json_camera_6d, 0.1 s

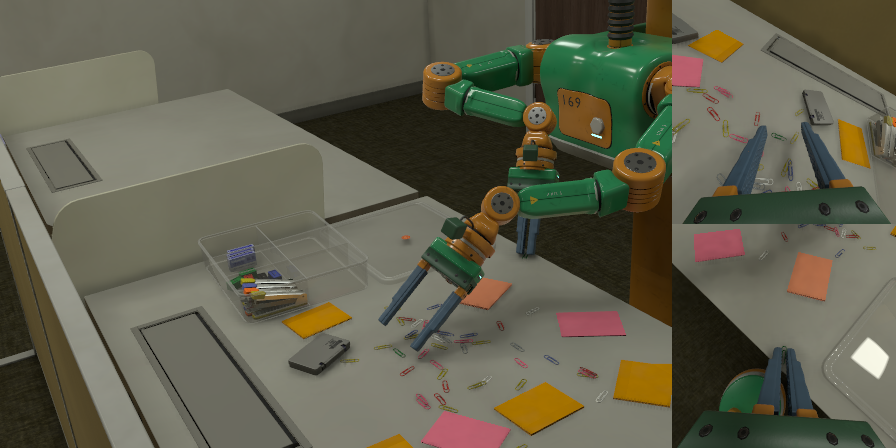R 331 41 1461, -13 99 -9, -90 -8 42, 7. L 96 152 1206, -62 78 -5, -72 -55 42, 50. Camera 668, -10 -91 -40
{"right": {"position": [0.331, 0.041, 1.461], "rotation": [-0.409, -0.130, -0.903, -0.904, -0.080, 0.421], "gripper": 0.007}, "left": {"position": [0.096, 0.152, 1.206], "rotation": [-0.303, -0.297, -0.906, -0.721, -0.551, 0.422], "gripper": 0.050}}

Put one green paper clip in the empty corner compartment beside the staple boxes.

{"right": {"position": [0.333, 0.045, 1.463], "rotation": [-0.486, -0.129, -0.864, -0.856, -0.128, 0.501], "gripper": 0.004}, "left": {"position": [0.095, 0.152, 1.206], "rotation": [-0.303, -0.296, -0.906, -0.720, -0.551, 0.421], "gripper": 0.050}}
